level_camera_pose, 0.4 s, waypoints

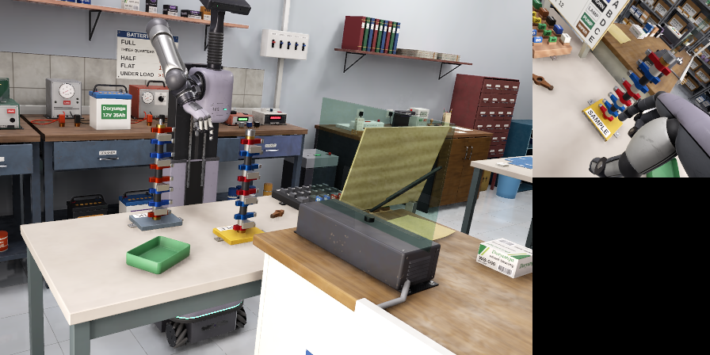R -180 301 1595, 14 98 16, 75 0 -66, 38, tips 13 4 104, 13 74 106, 5 36 62, -8 34 55. Base. Camera 586, 3 26 97, 100 -10 0
R455575649514598516575500434038t500500500i500500500m500500500r500500500 B500500500

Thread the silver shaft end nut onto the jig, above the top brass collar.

R475602672505600507585500448038r500501500
